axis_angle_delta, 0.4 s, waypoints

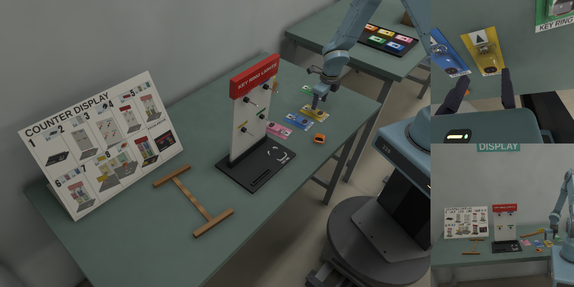R 157 -392 59, 0 0 -100, -92 -38 0, 61. Base. Camera 975 399 850, -29 -65 -70, -92 40 0

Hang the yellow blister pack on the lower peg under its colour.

position: 0.1 -0.4 -1.0; rotation: 0.03 -0.03 1.00 0.6
base: 0.0 0.0 0.0
